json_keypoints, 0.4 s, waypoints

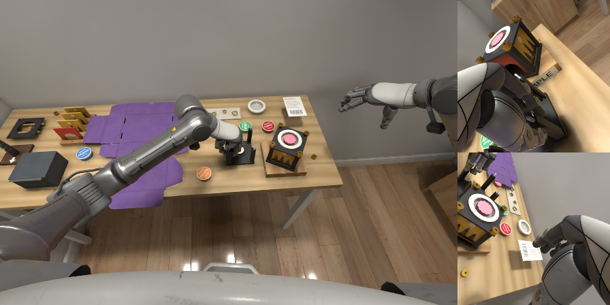R 584 -376 1045, 25 -6 -97, 56 82 9, 104, tips 9 -10 133, 25 112 135, 7 113 135, -11 113 131. L 550 22 885, 6 1 -100, -14 99 0, 13, tips 16 -35 134, 26 -65 136, 7 -63 136, -11 -44 71. Base. Head 3 56. Camera 126 1 1511, 56 3 -83, 5 -100 0
{"right": {"points": [554.7, -368.1, 1161.0, 549.8, -426.7, 1039.5, 619.2, -324.9, 1050.6], "thumb": [8.8, -10.0, 133.1], "index": [24.9, 112.3, 134.9], "middle": [6.5, 112.7, 135.3], "ring": [-11.4, 113.1, 131.3]}, "left": {"points": [541.7, 20.7, 1004.3, 547.3, 38.1, 884.6, 551.8, 5.9, 884.6], "thumb": [16.0, -35.1, 133.9], "index": [25.9, -64.9, 135.9], "middle": [7.0, -62.9, 135.9], "ring": [-10.7, -43.5, 71.3]}, "base": [0.0, 0.0, 0.000], "head": [0.050, 0.977]}

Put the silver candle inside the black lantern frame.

{"right": {"points": [554.6, -367.6, 1161.2, 549.7, -426.4, 1039.8, 619.0, -324.6, 1050.7], "index": [24.9, 112.2, 134.9], "ring": [-11.4, 113.0, 131.4]}, "left": {"points": [541.6, 21.4, 1004.1, 548.0, 32.7, 884.3, 550.7, 12.9, 884.3], "thumb": [17.3, -51.1, 129.4], "index": [24.4, -56.1, 133.1], "middle": [6.0, -55.3, 132.0], "ring": [-10.7, -43.5, 68.3]}, "head": [0.051, 0.976]}
